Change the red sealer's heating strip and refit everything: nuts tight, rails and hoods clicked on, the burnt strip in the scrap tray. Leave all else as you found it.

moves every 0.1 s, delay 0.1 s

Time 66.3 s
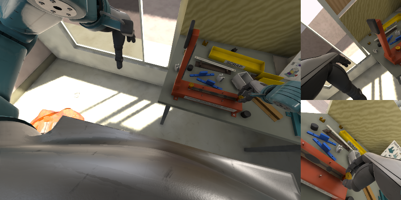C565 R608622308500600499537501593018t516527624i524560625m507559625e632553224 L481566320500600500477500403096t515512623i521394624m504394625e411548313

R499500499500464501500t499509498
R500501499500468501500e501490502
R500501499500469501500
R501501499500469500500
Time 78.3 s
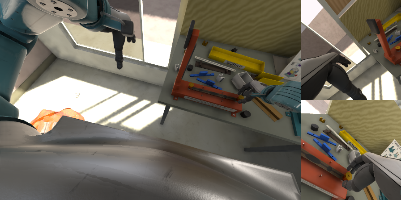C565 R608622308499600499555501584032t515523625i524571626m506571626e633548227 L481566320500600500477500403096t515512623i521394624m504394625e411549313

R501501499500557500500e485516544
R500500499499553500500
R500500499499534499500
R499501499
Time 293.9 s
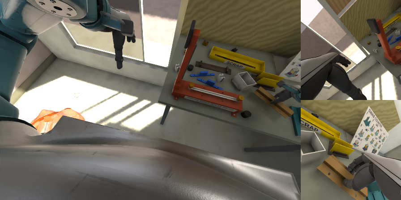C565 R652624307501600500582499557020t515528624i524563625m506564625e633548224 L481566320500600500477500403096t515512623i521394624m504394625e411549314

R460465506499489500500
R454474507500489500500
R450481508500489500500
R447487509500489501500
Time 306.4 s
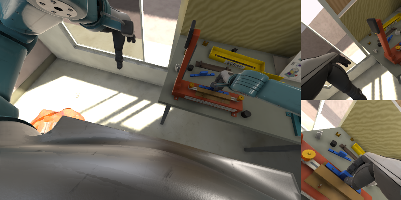C565 R583624324502600503535497594005t515534623i523555626m507555625e624560248 L481566320500600500477500403096t515512623i521394624m504394625e411549314

R501498501
R501497501e501495502
R501497501
hold
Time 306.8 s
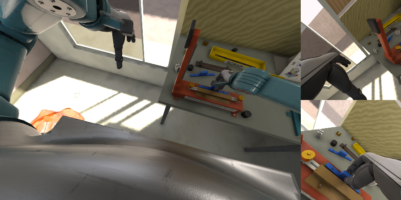C565 R583623323501600500535499594006t515534624i523554626m507555625e624559248 L481566320500600500477500403096t515512623i521394624m504394625e411548313

hold
R501499500t502516495i499492497m499493497
R501501500t499500500i500499500m500499500
Rt500499500i500501500m500501500
R500501499t500499500i499502500m500502500
Rt500499499i499502499m500502499
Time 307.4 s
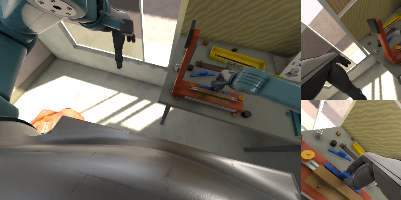C565 R583623323502600501535499594010t515531624i523555626m507556626e624559248 L481566320500600500477500403096t515512623i521394624m504394625e411548314

Rt500498500i499503500m500503500
R500500500t500492500i500512500m500510500
R500497500t500493500i501511500
R500486500t500497501i501508500
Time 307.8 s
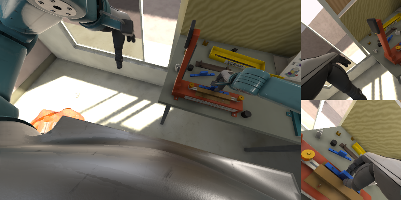C565 R583623323502600500535499594021t515527624i523563626m507563625e624559248 L481566320500600500477500403096t515512623i521394624m504394625e411548313

R499477503500499500500t500501500
R498480517500494500500
R497490532500490500500t500501500
R496499543500488500500
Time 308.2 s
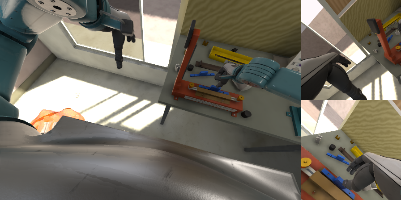C565 R582616328502600501530499595026t515526624i523568626m507567625e624556250 L481566320500600500477500403096t515512623i521394624m504394625e411548314

R496504546500487501500e484498527
R496512545500487501500
R496519542500487500500
R497525533500487500500
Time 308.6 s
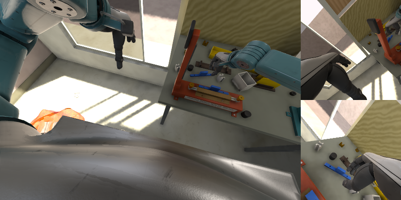C565 R581619347500600500512500599026t515526624i523568626m507567625e618556261 L481566320500600500477500403096t515512623i521394624m504394625e411549314

R498524525500487500500
R499518516501490500500
R499511509501494500500
hold
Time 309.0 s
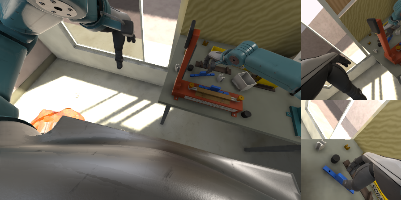C565 R580627356501600500496500600026t515526624i523568626m507567625e610560268 L481566320500600500477500403096t515512623i521394624m504394625e411549313

R500502501500499500500
hold
hold
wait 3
R500510499t500505500i500494500m500495500
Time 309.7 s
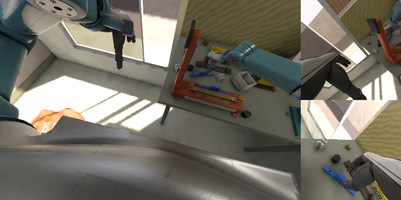C565 R580628357501600500494500600026t515526624i523568626m507567625e609560269 L481566320500600500477500403096t515512623i521394624m504394625e411549313

R500519499
R499518499t500505500i500493500m500495500
R499511500500500501500t500504500i500493500m500495500
Rt500504500i500493500m500495500
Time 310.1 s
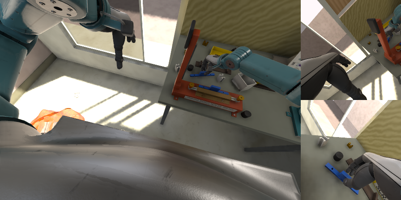C565 R579634357500600500494500600017t515530624i523562626m507563625e608563269 L481566320500600500477500403096t515512623i521394624m504394625e411549313

Rt500504500i500493499m500495500
Rt500500499i500494499m500494500
Ri500498499m500494500
Rt500505499i500497499m499499499
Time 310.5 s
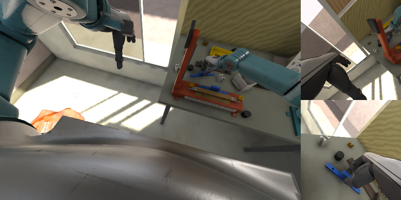C565 R579635357500600500494500600009t515532625i524556626m507557626e607564269 L481566320500600500477500403096t515512623i521394624m504394625e411549313

Rt501510498i499497499m499499498
Rt501513497i499496499
Rt501511497m500497498
Rt501509498i499495498
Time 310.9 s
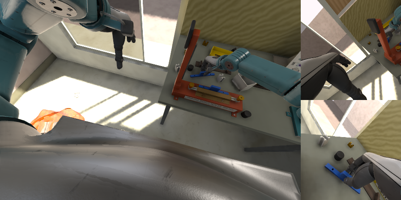C565 R579635357500600500494500600008t515533624i524556626m506557625e607564269 L481566320500600500477500403096t515512623i521394624m504394625e411549313

Ri499494498
R500497500
R500491499
R500477498500503500500e508487499
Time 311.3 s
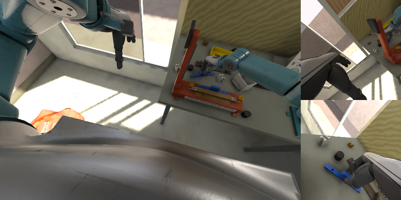C565 R579634357500600500494500600008t515533625i524555626m507557625e608563269 L481566320500600500477500403096t515512623i521394624m504394625e411549313

R500465496500506500500e512481497
R500458490500507500500
R500457483500507500500
R500460474500507500500
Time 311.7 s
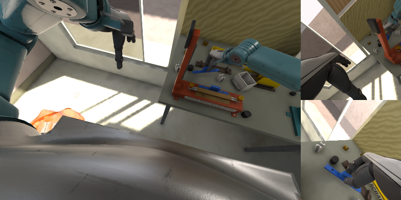C565 R579621354500600500501500600008t515533625i524555626m507557625e612557267 L481566320500600500477500403096t515512623i521394624m504394625e411549313

R499467465499507500500
R499477458499506500500
R499485454499506500500
R499495452499507500500e517495473
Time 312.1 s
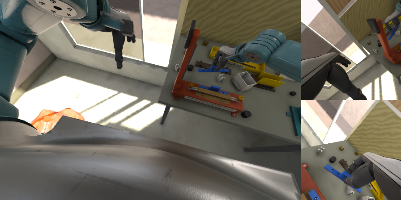C565 R579607341500600500511500599008t515533625i524555626m507557625e621551258 L481566320500600500477500403096t515512623i521394624m504394625e411549313

R499503452499507500500e515496473
R499513454499507500500
R499521458499507500500
R499526469499506500500t503509497
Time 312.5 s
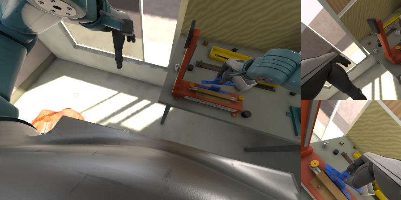C565 R579607320500600500521500598008t515533625i524555626m507557625e627551246 L481566320500600500477500403096t515512623i521394624m504394625e411548313

R499526482500506500500
R499520492500505500500
R500512498499503500500
R500505500499502500500
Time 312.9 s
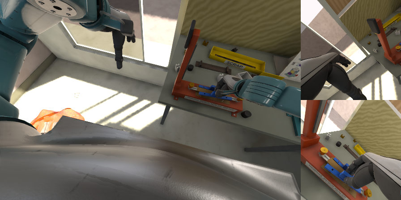C565 R579617311500600500529500596008t515533624i524555626m507557625e628555242 L481566320500600500477500403096t515512623i521394624m504394625e411549313

R500502500
hold
hold
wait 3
R500502500503503501500
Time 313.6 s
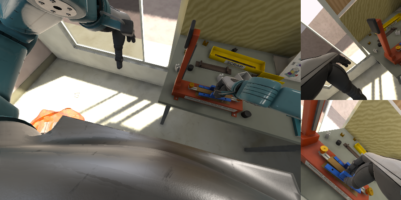C565 R579619311500600499531501595008t515533624i524555626m507557625e627556242 L481566320500600500477500403096t515512623i521394624m504394625e411549313

R500504499505506502500
R500504499504505502500
R500503500
R500504500
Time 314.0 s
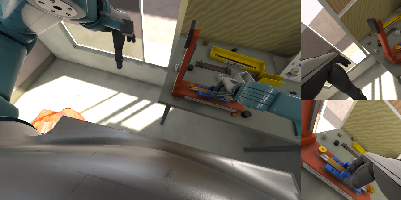C565 R579620311498600504537497593008t515533624i524555626m507557625e627558241 L481566320500600500477500403096t515512623i521394624m504394625e411549313

R500505500
R500504500
hold
hold
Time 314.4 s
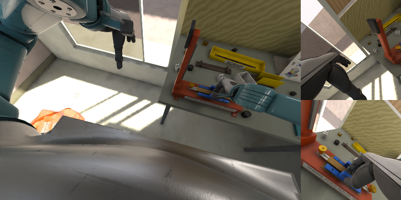C565 R579622311498600504537497593008t515533624i524555626m507557625e627559241 L481566320500600500477500403096t515512623i521394624m504394625e411549313

hold
R500502500t502516495i497490496m499493497
R500504500t503526490i496485494m499488495
R500506499t504531487i496483492m499486493
R500508498
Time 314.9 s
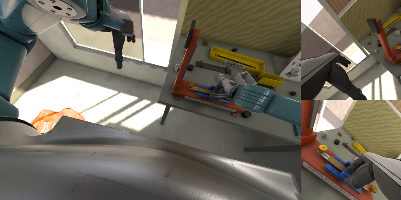C565 R579623311498600504537497593006t515534624i524555626m507556625e627559241 L481566320500600500477500403096t515512623i521394624m504394625e411549313

R500511497t505531486
R499514496
R498516495t503531486i494485493
R498518495
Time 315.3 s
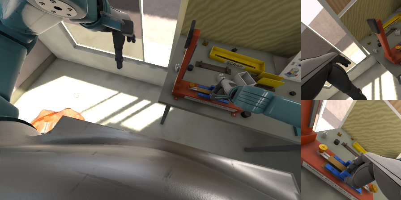C565 R579623312498600506537495593005t516535624i526554625m508556624e627560241 L481566320500600500477500403096t515512623i521394624m504394625e411549314

R499518495
hold
hold
R500509498
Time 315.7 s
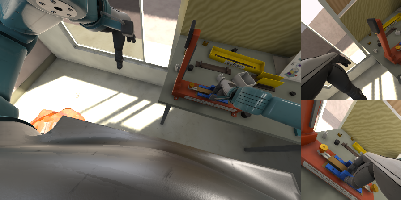C565 R579624312498600507537494593005t515536624i523556625m508556624e627560241 L481566320500600500477500403096t515512623i521394624m504394625e411549314

R501501500e500496503
R501499501e501495503
R501497501
R501497501
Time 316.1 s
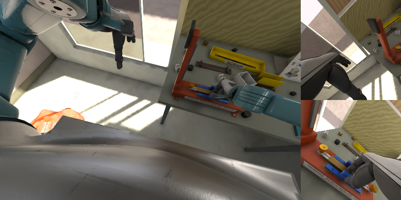C565 R579623311498600504537497593006t515535624i523556626m508556625e627559241 L481566320500600500477500403096t515512623i521394624m504394625e411549313

hold
hold
R501499501t503523491i498487495m497489495
R501501500t501508498i500496499m499496499
Rt500499500i500501500m500501500
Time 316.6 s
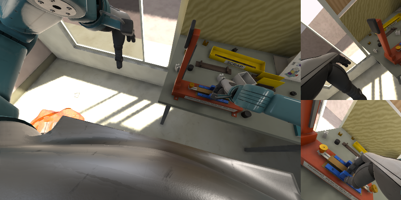C565 R579623311498600504537497593006t515535624i523556626m507556625e627559242 L481566320500600500477500403096t515512623i521394624m504394625e411548314

Rt500499500i499502500m501501500
Rt500499499m501502499
R500501500t500499500i499502500m501502500
Rt500495500i500507500m500507500
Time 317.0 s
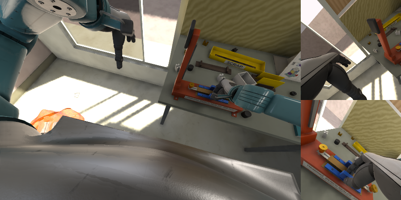C565 R579623311498600504537497593011t515532624i523558626m509558625e627559241 L481566320500600500477500403096t515512623i521394624m504394625e411548313

R499497500t500489500i501512500m499511500
R500486500t500485500i501516500m500515500
R499476503500499500500t500485500i501516500m499515500
R495480517500495500500t500491500m499511500
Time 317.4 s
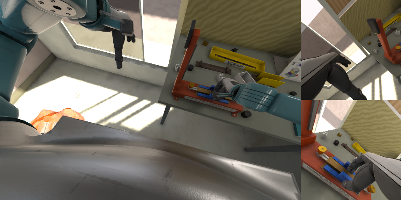C565 R579619311498600505537497593036t515521624i523571626m508571625e627558241 L481566320500600500477500403096t515512623i521394624m504394625e411548313

R490491534499490500500m498506500
R487497545499488500500
R486498550500488499500e483497535
R486500551500488499500
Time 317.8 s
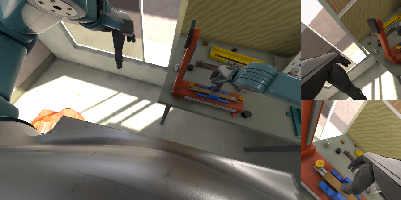C565 R574615326498600503523498597050t515514624i524579626m507580625e624556249 L481566320500600500477500403096t515512623i521394624m504394625e411548313

R486503551499487499500
R486508550499487500500
R486513549500488500500
R487519547500488499500
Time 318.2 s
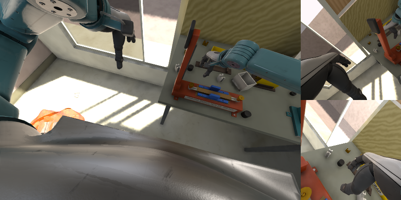C565 R568617348498600501505499600050t515514624i524579626m506580625e615556264 L481566320500600500477500403096t515512623i521394624m504394625e411549313

R488523544500488499500
R490524537500488499500
R492522529501488499500
R495516519501491499500
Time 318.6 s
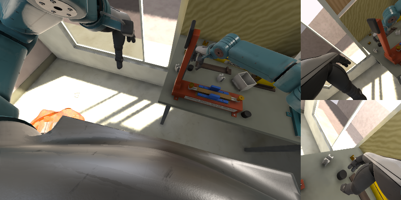C565 R563626365499600500487500599050t515514624i524579626m506580625e600559277 L481566320500600500477500403096t515512623i521394624m504394625e411549313

R497510511501494500500
R499505505500497500500
hold
R500501500
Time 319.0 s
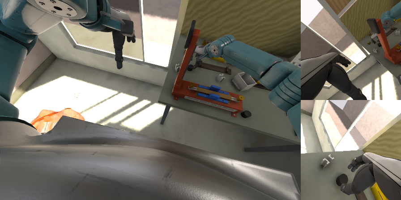C565 R562630369500600500479500598050t515514624i524579626m506580625e592562281 L481566320500600500477500403096t515512623i521394624m504394625e411549313

hold
hold
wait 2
R500511499t500506500i500495499m500495500e497502501
R500521498
